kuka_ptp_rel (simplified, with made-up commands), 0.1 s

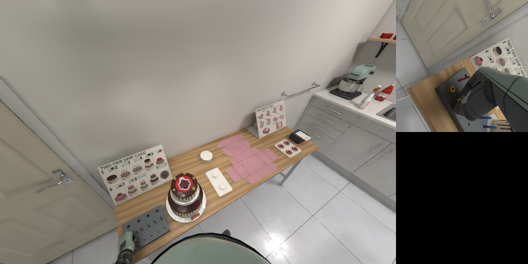R joints -89 -6 87 -39 -62 39, 203 392 822, 29 -19 -94, 55 83 0, 2, tips 20 39 148, 22 70 150, 8 52 86, -13 48 76. Torso joints 829. Base. Head 13 42. Camera 112 19 1816, 72 17 -67, 22 -97 0

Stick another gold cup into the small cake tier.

PTP_REL {A1 0.02, A2 0.02, A3 0.07, A4 0.04, A5 -0.07, A6 -0.09}
GRIP(0.0)
